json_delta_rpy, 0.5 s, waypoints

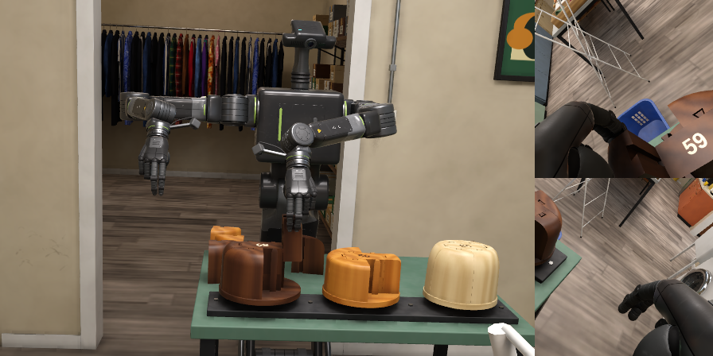R 419 -420 263, 0 0 -100, 100 0 0, 70, tips 15 4 125, 24 89 126, 7 89 125, -9 40 66, -22 39 60. L 605 -68 225, -2 2 -100, -100 -1 2, 43, tips 15 -17 124, 23 -75 125, 6 -75 125, -10 -43 56, -22 -42 51. Base. Camera 2022 -219 623, -98 6 -20, 5 100 5

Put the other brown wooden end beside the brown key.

{"right": {"position": {"x": 0.2, "y": 0.1, "z": -0.3}, "thumb": {"thumb_x": 0.0, "thumb_y": 0.2, "thumb_z": 0.0}, "index": {"index_x": 0.0, "index_y": -0.2, "index_z": 0.0}, "ring": {"ring_x": -0.1, "ring_y": -0.8, "ring_z": -0.6}, "little": {"little_x": 0.1, "little_y": 0.0, "little_z": 0.0}}, "left": {"position": {"x": -0.6, "y": 1.9, "z": -68.3}, "rotation": {"roll": -0.8, "pitch": -0.5, "yaw": -0.3}, "grip": 0.30, "thumb": {"thumb_x": 3.0, "thumb_y": -34.0, "thumb_z": -10.0}, "index": {"index_x": -1.0, "index_y": 18.0, "index_z": -4.0}, "middle": {"middle_x": 0.0, "middle_y": 17.0, "middle_z": -5.0}, "ring": {"ring_x": -0.2, "ring_y": 0.2, "ring_z": -0.1}, "little": {"little_x": 0.4, "little_y": 0.0, "little_z": -0.1}}, "base": {"forward": 0.1, "left": -0.1, "turn_left": 0.0}}
